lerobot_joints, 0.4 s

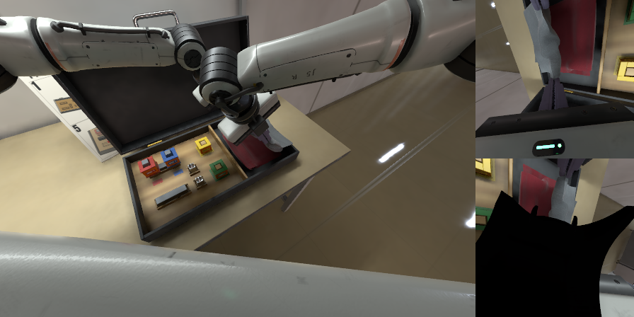R joints 109 2 -106 97 -95 96 -127, 467 -41 926, 38 -37 -85, 52 -68 52, 2. L joints 102 31 -105 92 87 -51 -76, 595 52 921, 41 -34 -85, -51 68 -52, 3. Torso joints 309. Base. Head 6 54. Camera 142 7 1268, 58 6 -81, 10 -100 0
{"right_j1.pos": 108.7, "right_j2.pos": 2.3, "right_j3.pos": -106.4, "right_j4.pos": 96.8, "right_j5.pos": -95.1, "right_j6.pos": 95.7, "right_j7.pos": -127.2, "right_grip.pos": 2, "left_j1.pos": 101.9, "left_j2.pos": 31.0, "left_j3.pos": -105.3, "left_j4.pos": 92.4, "left_j5.pos": 86.7, "left_j6.pos": -50.7, "left_j7.pos": -76.3, "left_grip.pos": 2, "t1.pos": 309.0, "forward.pos": 0.0, "left.pos": 0.0, "turn_left.pos": 0.0, "pan.pos": 5.7, "tilt.pos": 54.4}

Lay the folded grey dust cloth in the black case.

{"right_j1.pos": 104.7, "right_j2.pos": -4.2, "right_j3.pos": -108.1, "right_j4.pos": 95.3, "right_j5.pos": -96.5, "right_j6.pos": 94.8, "right_j7.pos": -121.2, "right_grip.pos": 0, "left_j1.pos": 100.3, "left_j2.pos": 37.4, "left_j3.pos": -109.1, "left_j4.pos": 99.7, "left_j5.pos": 81.8, "left_j6.pos": -46.6, "left_j7.pos": -73.7, "left_grip.pos": 0, "t1.pos": 307.8, "forward.pos": -0.1, "left.pos": 0.0, "turn_left.pos": 0.0, "pan.pos": 5.7, "tilt.pos": 54.4}
